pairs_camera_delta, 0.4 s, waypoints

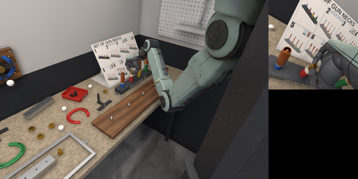R -17 -115 1118, -8 80 60, -63 -51 59, 5, tips 22 38 128, 25 70 131, 8 54 76, -14 51 68. Base. Camera 644, 5 -82 -57

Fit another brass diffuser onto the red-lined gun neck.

position x=+0 y=+0 z=+0 grip=+2 thumb thumb_x=+0 thumb_y=-1 thumb_z=+0 index index_x=+0 index_y=+1 index_z=+0 middle middle_x=+0 middle_y=+0 middle_z=+0 ring ring_x=+0 ring_y=-1 ring_z=+0 | base forward=+0 left=+0 turn_left=+0.0
